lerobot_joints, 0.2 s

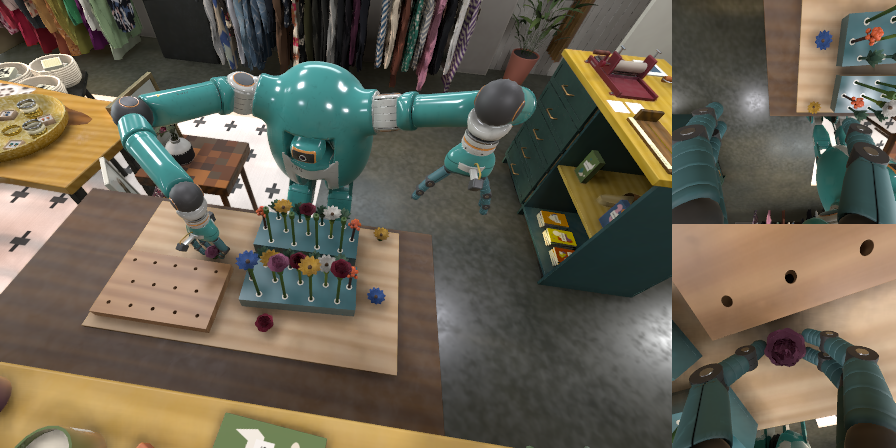R joints 107 65 -87 99 -82 78 -21, 514 -200 41, 0 0 -100, -22 -97 0, 37, tips 0 -27 145, 12 27 146, -12 27 146. L joints 136 94 -84 91 -66 115 -60, 426 395 324, 0 0 -100, 0 -100 0, 126, tips 0 75 145, 12 -74 147, -12 -74 147. Torso joints 433. Base. Camera 934 208 823, -61 -8 -79, -19 98 5
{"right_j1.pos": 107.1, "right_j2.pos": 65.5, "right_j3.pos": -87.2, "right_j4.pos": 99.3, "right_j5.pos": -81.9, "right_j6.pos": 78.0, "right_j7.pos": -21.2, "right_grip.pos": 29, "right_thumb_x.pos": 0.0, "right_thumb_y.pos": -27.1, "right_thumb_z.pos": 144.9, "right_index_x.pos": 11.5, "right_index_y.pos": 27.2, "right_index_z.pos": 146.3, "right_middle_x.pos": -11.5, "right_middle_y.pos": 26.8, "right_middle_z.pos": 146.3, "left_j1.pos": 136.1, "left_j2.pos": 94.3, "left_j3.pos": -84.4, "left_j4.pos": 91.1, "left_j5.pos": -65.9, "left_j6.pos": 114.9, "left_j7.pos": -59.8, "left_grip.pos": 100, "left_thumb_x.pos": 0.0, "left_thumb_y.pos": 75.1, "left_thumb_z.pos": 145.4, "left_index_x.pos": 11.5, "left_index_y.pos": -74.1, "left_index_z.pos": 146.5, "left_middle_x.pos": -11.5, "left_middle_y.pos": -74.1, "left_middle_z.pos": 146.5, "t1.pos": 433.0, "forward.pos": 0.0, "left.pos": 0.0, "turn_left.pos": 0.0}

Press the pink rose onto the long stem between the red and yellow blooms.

{"right_j1.pos": 107.6, "right_j2.pos": 65.6, "right_j3.pos": -86.9, "right_j4.pos": 99.4, "right_j5.pos": -81.4, "right_j6.pos": 78.7, "right_j7.pos": -21.2, "right_grip.pos": 16, "right_thumb_x.pos": 0.0, "right_thumb_y.pos": -15.8, "right_thumb_z.pos": 141.7, "right_index_x.pos": 11.5, "right_index_y.pos": 16.8, "right_index_z.pos": 144.5, "right_middle_x.pos": -11.5, "right_middle_y.pos": 17.4, "right_middle_z.pos": 144.2, "left_j1.pos": 136.1, "left_j2.pos": 94.3, "left_j3.pos": -84.4, "left_j4.pos": 91.1, "left_j5.pos": -65.9, "left_j6.pos": 114.9, "left_j7.pos": -59.8, "left_grip.pos": 100, "left_thumb_x.pos": 0.0, "left_thumb_y.pos": 75.1, "left_thumb_z.pos": 145.4, "left_index_x.pos": 11.5, "left_index_y.pos": -74.1, "left_index_z.pos": 146.5, "left_middle_x.pos": -11.5, "left_middle_y.pos": -74.1, "left_middle_z.pos": 146.5, "t1.pos": 433.0, "forward.pos": 0.0, "left.pos": 0.1, "turn_left.pos": 0.0}
